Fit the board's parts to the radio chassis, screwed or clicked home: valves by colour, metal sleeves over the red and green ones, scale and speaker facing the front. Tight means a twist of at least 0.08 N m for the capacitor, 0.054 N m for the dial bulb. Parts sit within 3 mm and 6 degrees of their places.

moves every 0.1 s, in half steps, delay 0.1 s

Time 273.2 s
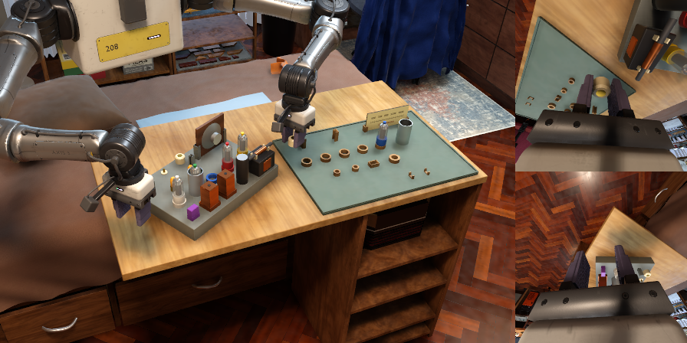C539 R435713477500600500411500546042e356672498 L522723562500600500423501563027e552668639

L383494493
L385494493
L383494495e478508429
L381494495
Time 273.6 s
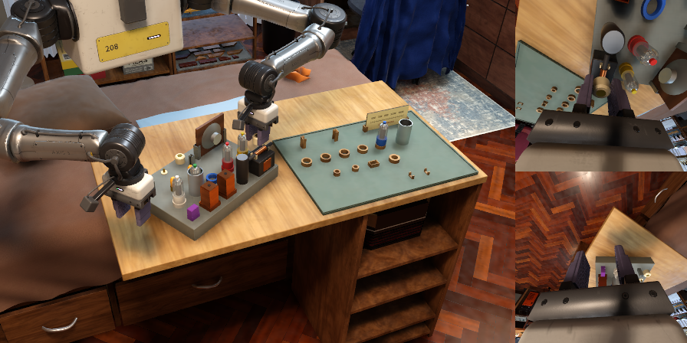C539 R435713477500600500411500546042e356672498 L499721561500600500423501563027e549671628

L383494495
L383492495
L383492495
L383494493
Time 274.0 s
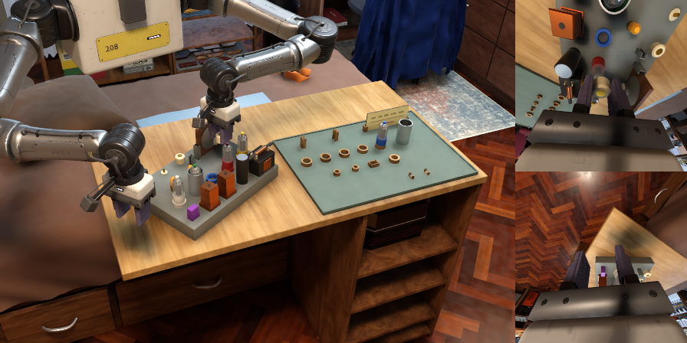C539 R435713477500600500411500546042e356672498 L475719560500600500423500563027e542673611

L383496493
L385500495
L392520497
L402544496
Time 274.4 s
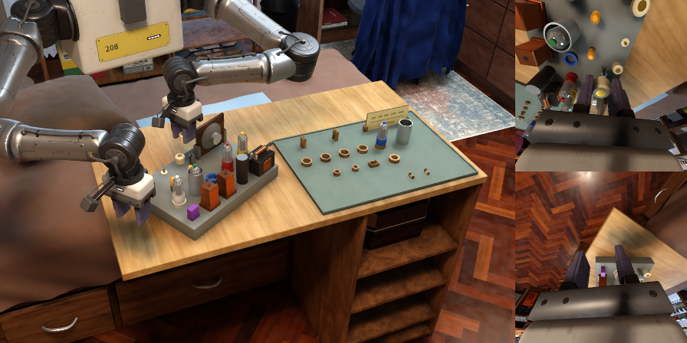C539 R435713477500600500411500546042e356672498 L451719559500600500423500563027e528677593

L432574496e444544467
L460592498
L486584501
L496560502
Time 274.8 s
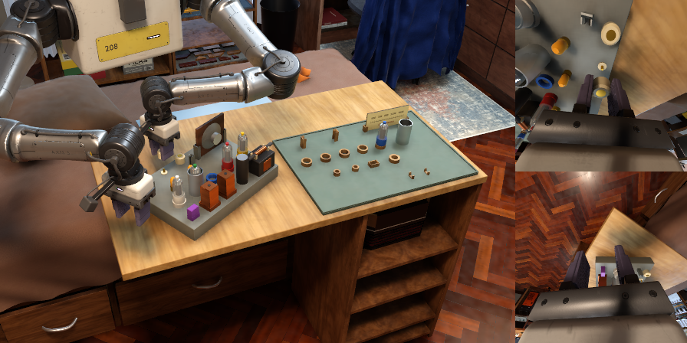C539 R435713477500600500411500546042e356672498 L438735559500600500423500563027e516686585

L502530500
hold
hold
hold
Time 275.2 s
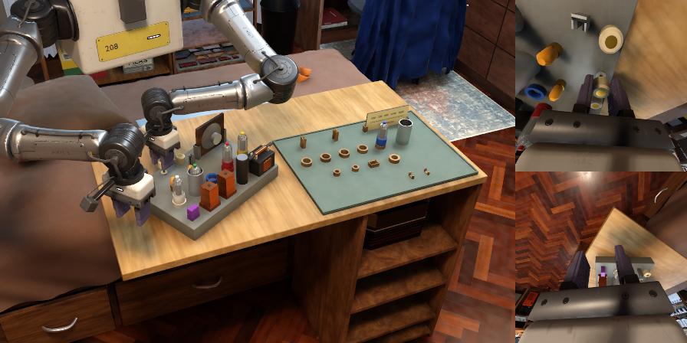C539 R435713477500600500411500546042e356672498 L438740559500600500423500563027e515690587

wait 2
L500510500
L498520500
L498524502
L498522500
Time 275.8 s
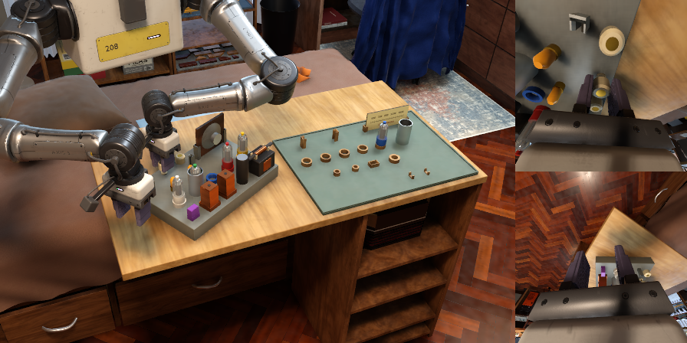C539 R435713477500600500411500546042e356672498 L438743559500600500423500563027e514691587

L500522500
L500522500
L500520500
L500526500
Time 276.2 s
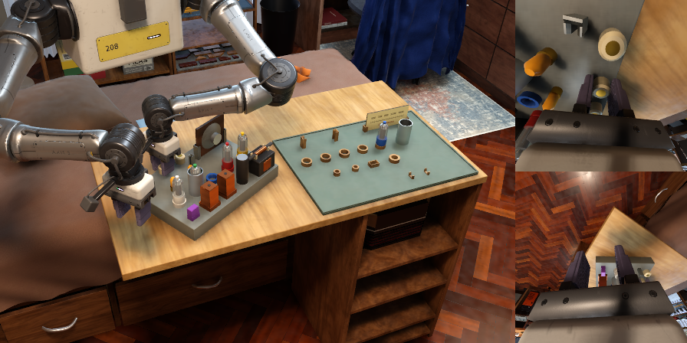C539 R435713477500600500411500546042e356672498 L438746559500600500423500563027e514693588

L500528502
hold
hold
hold
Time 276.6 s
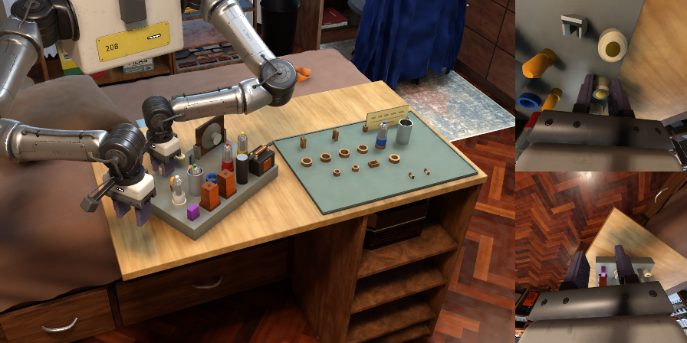C539 R435713477500600500411500546042e356672498 L438746559500600500423500564027e514693588

L500514502
L500506502500498500511
L500504502
hold
hold
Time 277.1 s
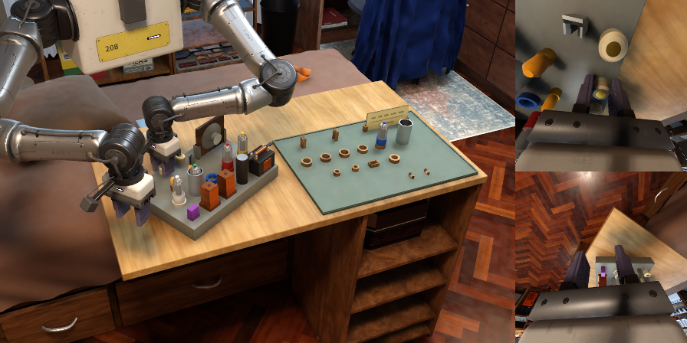C539 R435713477500600500411500546042e356672498 L438746559500600500422500563032e514694588

hold
hold
hold
hold
L500478500
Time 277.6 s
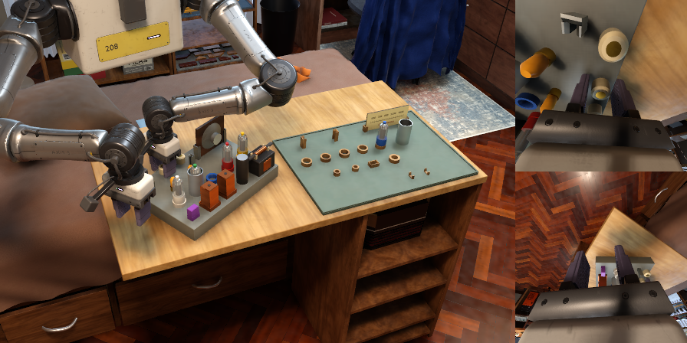C539 R435713477500600500411500546042e356672498 L438747559500600500422500563038e514694588

L500450498500502500479
L500420498500504500500
L504402502502506500500
L519396509502506500500e525434490
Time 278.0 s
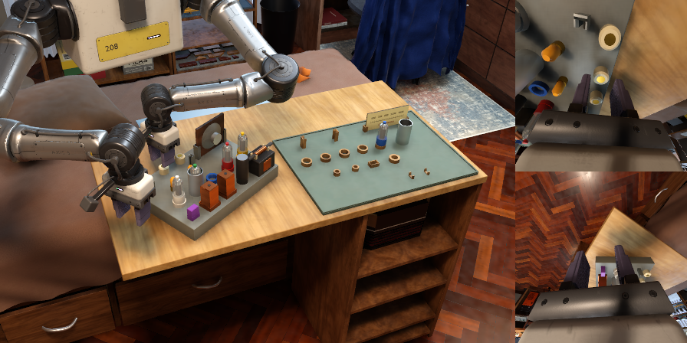C539 R435713477500600500411500546042e356672498 L438735559500600500423500564030e515689587

L539406518500508500500
L568434530500510500500
L589466541500512500500
L601492546502510500500
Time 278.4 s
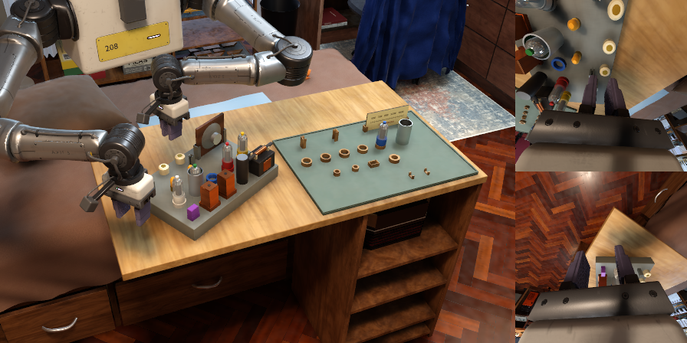C539 R435713477500600500411500546042e356672498 L448718563500600500428500569017e523677588

L603508548502508500500
L603514546500508500500
L601514546500508498500
L601514546500508498500
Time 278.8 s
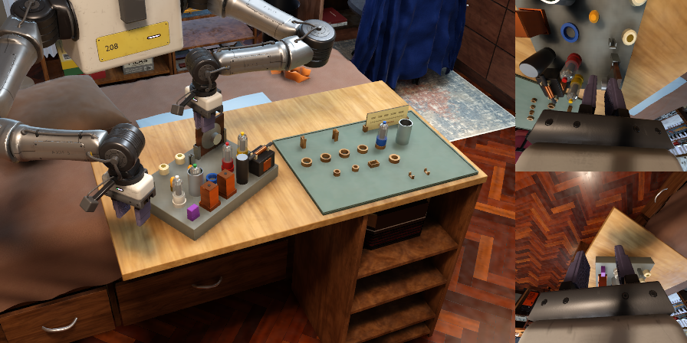C539 R435713477500600500411500546042e356672498 L469719573499600500432500574017e540675608

L601514546500508500500
L603514546500508500500
L603514548502508500500
L603514548502508500500
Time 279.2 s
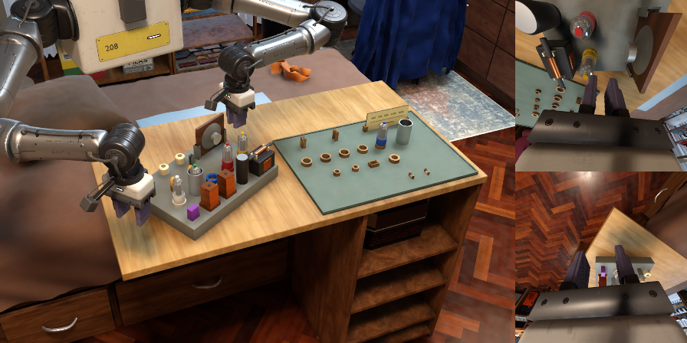C539 R435713477500600500411500546042e356672498 L490722582500600500437500577017e550672634

L603514546500508500500
L601514546500508498500
L603514546500508498500
L601512546500508500500
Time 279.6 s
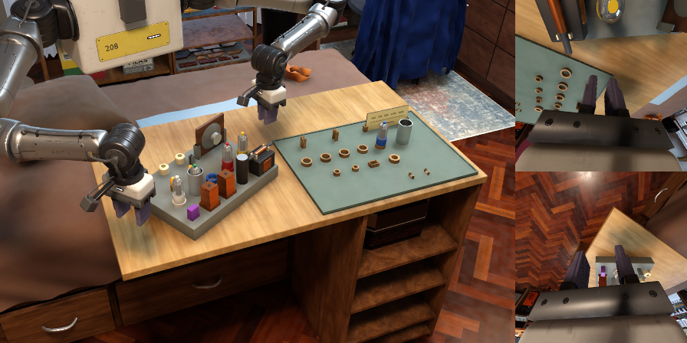C539 R435713477500600500411500546042e356672498 L511725592500600500441500581017e553667658

L603512546500508500500
L603512546500508498500
L603514546500508498500
L601514546500508500500
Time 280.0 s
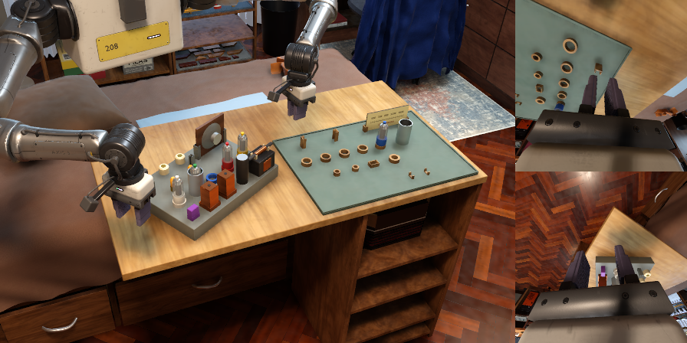C539 R435713477500600500411500546042e356672498 L533727601500600500446500584017e551663677

L601514546500508500500
L601512546500508500500
L603514546500508498500
L603514546500508498500
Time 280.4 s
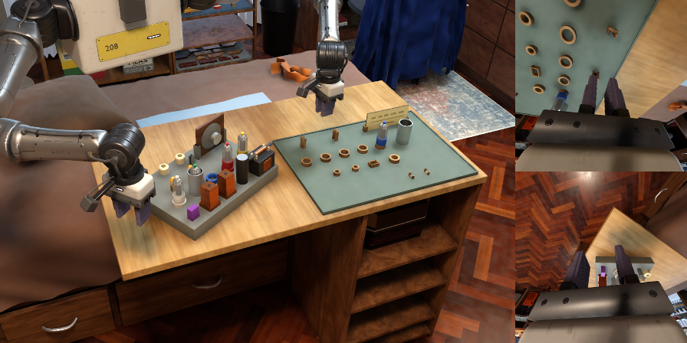C539 R435713477500600500411500546042e356672498 L554730610499600500451500587017e548661687

L601512546500508498500
L601512546500508500500
L603514546500508500500
L603514546500508500500
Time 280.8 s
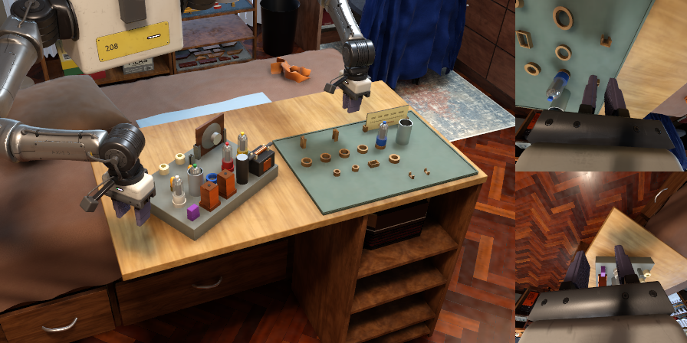C539 R435713477500600500411500546042e356672498 L575733620499600500456500590017e546660691

L601514544500508498500
L599516544500508498500e511502479
L593520542500508498500
L574516531500508498500
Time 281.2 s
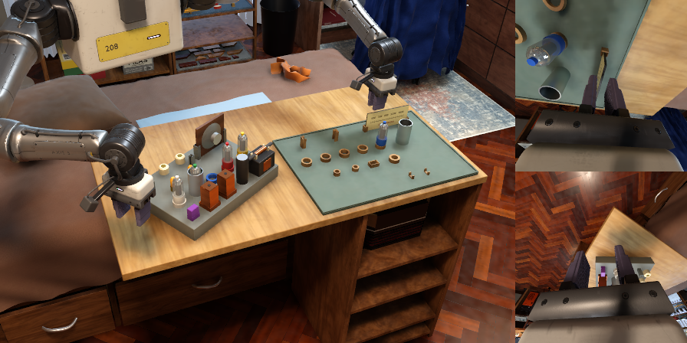C539 R435713477500600500411500546042e356672498 L596736629500600500461500592017e547661689

L547518521
L523512509
hold
hold
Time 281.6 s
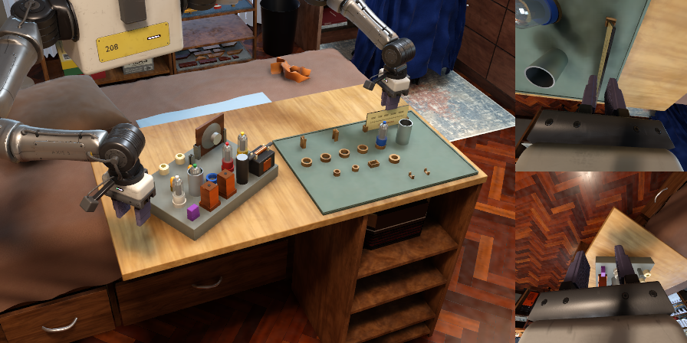C539 R435713477500600500411500546042e356672498 L605739633500600500464500593017e549662684

hold
L500516498498500498500
L500530496494500496500
L498536496
L500530498
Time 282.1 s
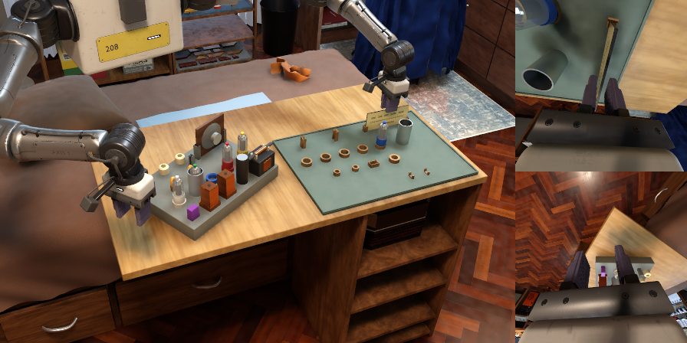C539 R435713477500600500411500546042e356672498 L605742632501600498464502593017e549663684

L500518498
L500506500
hold
L500500502500500500484
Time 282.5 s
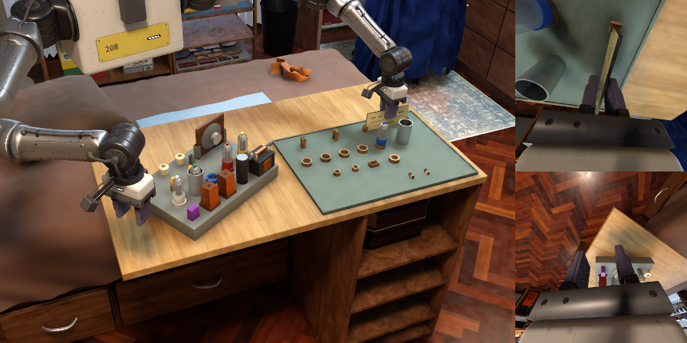C539 R435713477500600500411500546042e356672498 L604746632502600497464503593017e549664683

hold
hold
hold
hold
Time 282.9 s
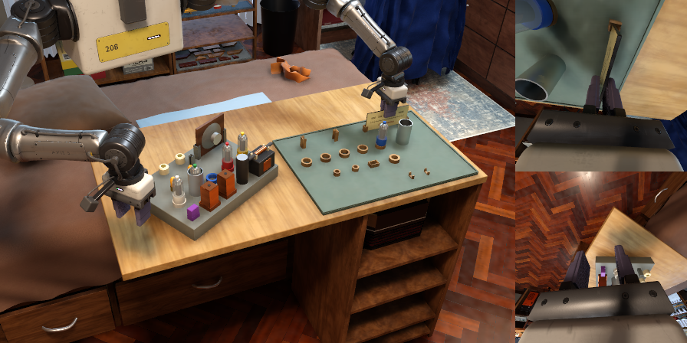C539 R435713477500600500411500546042e356672498 L604746632502600497464503593005e549664683

hold
hold
hold
L502476496
L500448496498504500500
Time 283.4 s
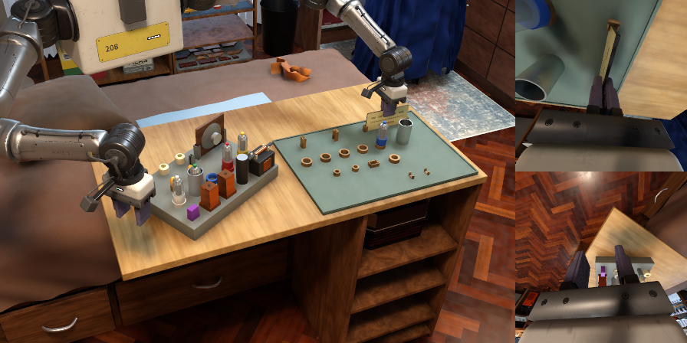C539 R435713477500600500411500546042e356672498 L604746632502600498464503593004e549664683

L487420489498516500500
L471412482498530500500
L459432481500536500500
L455460479500536500500
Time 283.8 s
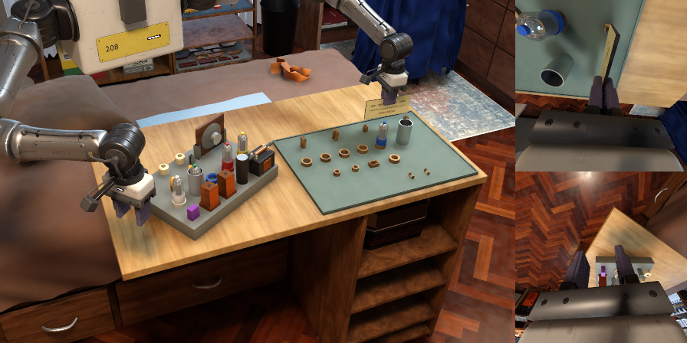C539 R435713477500600500411500546042e356672498 L602732630502600497474503596004e547660688

L442478472500538500500
L430484464500540502500
L417486457500540502500
L411484455502540500500
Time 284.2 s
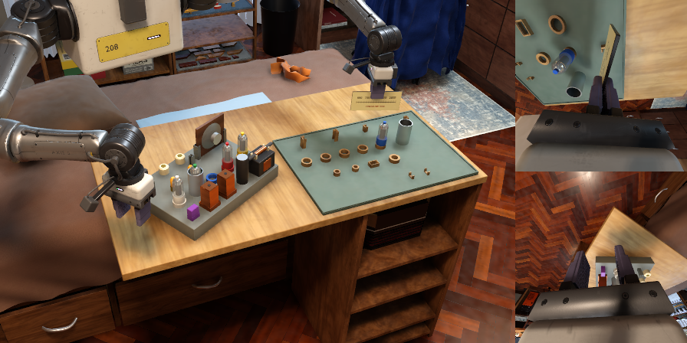C539 R435713477500600500411500546042e356672498 L590726625501600497501503600004e546658692

L409484456502540500500
L411484455500540500500
L411484453500540502500
L409482454500540502500
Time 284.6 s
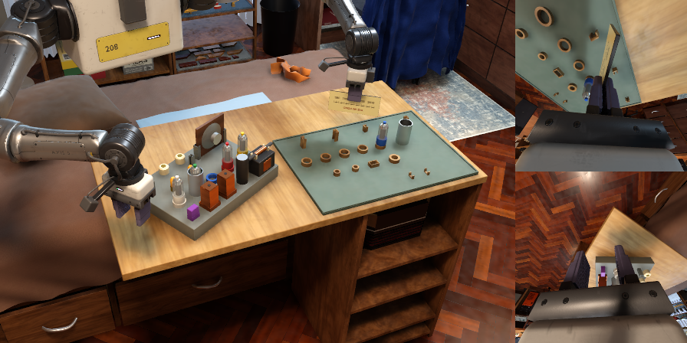C539 R435713477500600500411500546042e356672498 L571723616500600497529502596004e546658692

L409482454500540502500e512498475
L409484454500540500500
L411484453500540500500
L409484454500540500500
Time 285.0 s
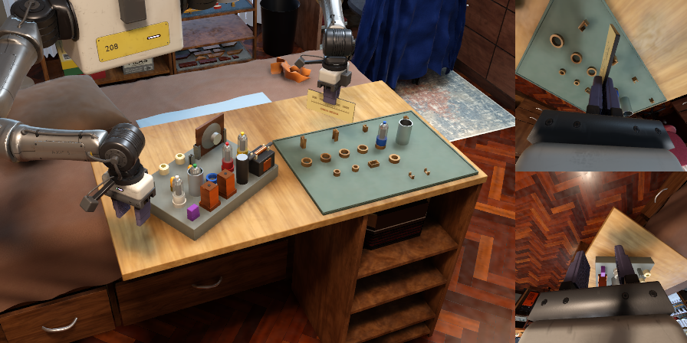C539 R435713477500600500411500546042e356672498 L552719606500600498555502583004e548658688

L409484454500542500500
L411484453500542500500
L409482454502540502500
L409482454502540500500e517500423
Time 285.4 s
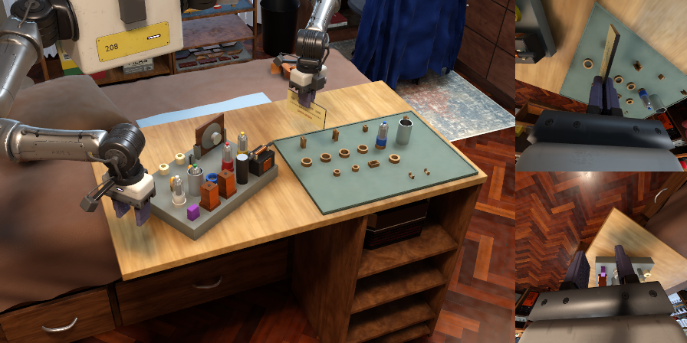C539 R435713477500600500411500546042e356672498 L534716597499600498577502563004e551660677

L409484454500540500500
L411484453500540500500
L409484456500540502500
L411482455500540500500
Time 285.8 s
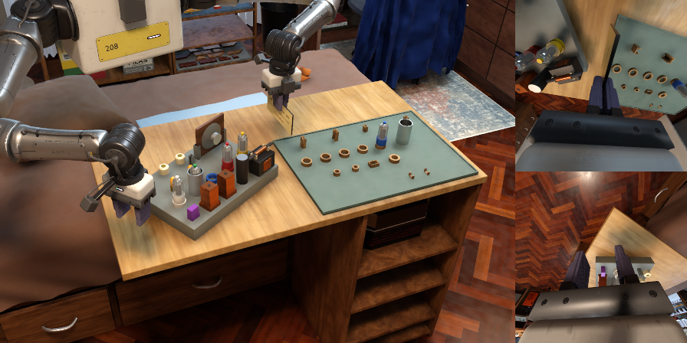C539 R435713477500600500411500546042e356672498 L515713588499600499592501539004e554661660

L409482454500540500500
L411482453500540500500
L409484454500542500500
L409484456500542500500e473490385
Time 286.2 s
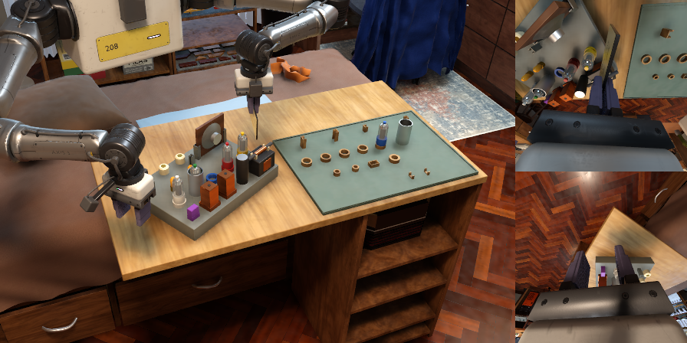C539 R435713477500600500411500546042e356672498 L496709579499600500599501511004e552662639

L409484454500540500500e467492388
L411482453500540500500e459492390
L409482454500540500500e451496393
L411484455500540500500e444492397
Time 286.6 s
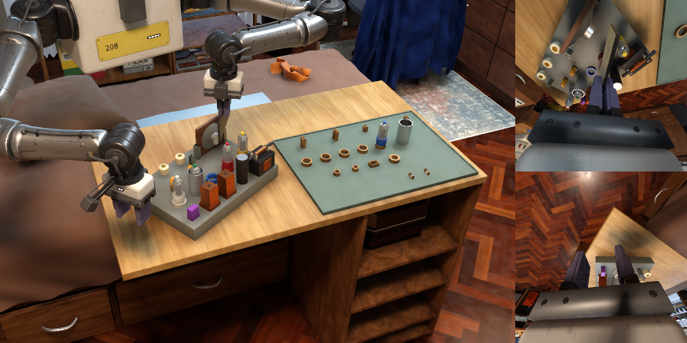C539 R435713477500600500411500546042e356672498 L477706569500600500598500482004e545661615

L413484457498540500500e440490406
L419488461498540500500
L438492468500540502500
L452500475500538502500
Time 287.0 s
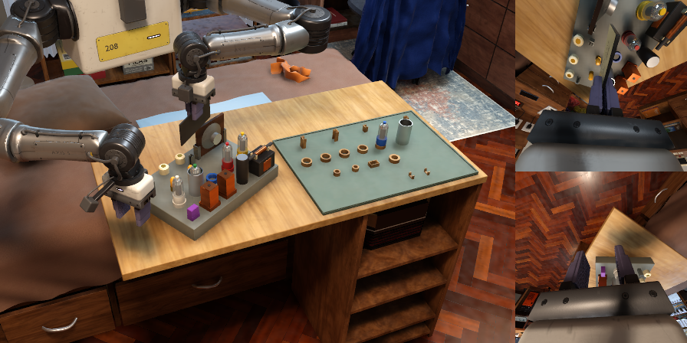C539 R435713477500600500411500546042e356672498 L459703561500600500589500454004e533659596

L450524473500528500500
L442550472500516500500
L450578477500506500500
L473596488498502500500
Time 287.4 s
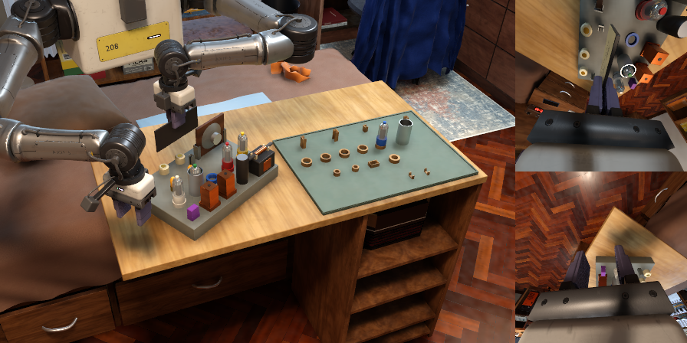C539 R435713477500600500411500546042e356672498 L448707555500600500578501437004e524662586

L492586497
L500562500
L502530500
L502510500
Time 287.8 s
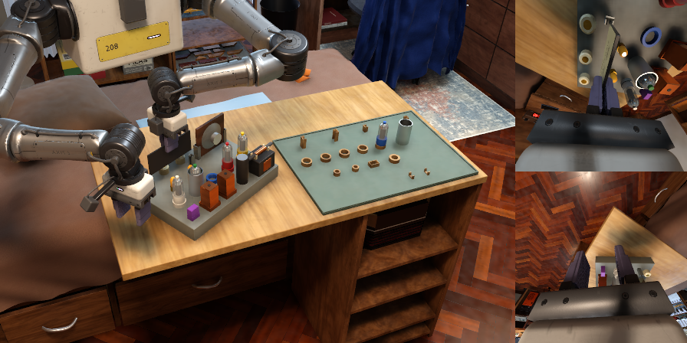C539 R435713477500600500411500546042e356672498 L445724553500600500577500436004e520672584

hold
L500500500
hold
L500508502
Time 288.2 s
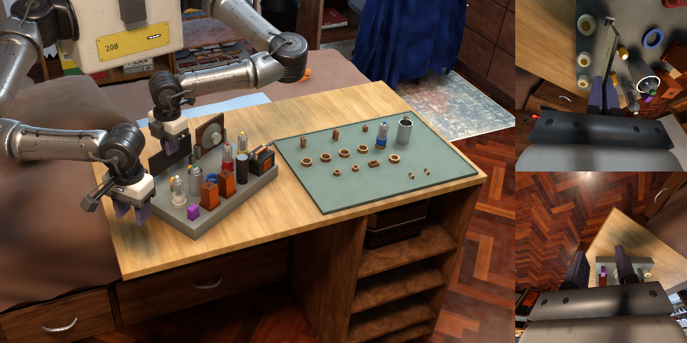C539 R435713477500600500411500546042e356672498 L445726553500600500577500436004e520673585

L500516504
L500520504
L500522502
L500530500
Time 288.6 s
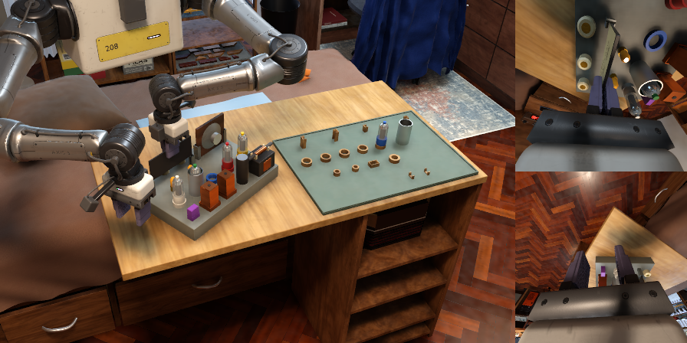C539 R435713477500600500411500546042e356672498 L445728554500600500577500436004e520675585

L500536500
L500532500
L500526500
L500520500
